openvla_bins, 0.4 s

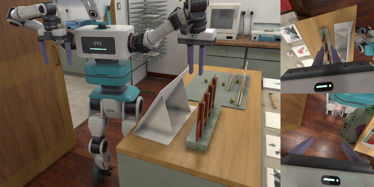R -420 -159 1171, 3 91 42, 96 8 -25, 128. L 220 -89 903, 12 82 56, -86 -19 47, 28. Base. Camera 663, -3 -91 -42

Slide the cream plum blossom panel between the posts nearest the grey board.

128 128 128 128 128 128 255 127 128 127 128 128 128 55 47 134 97
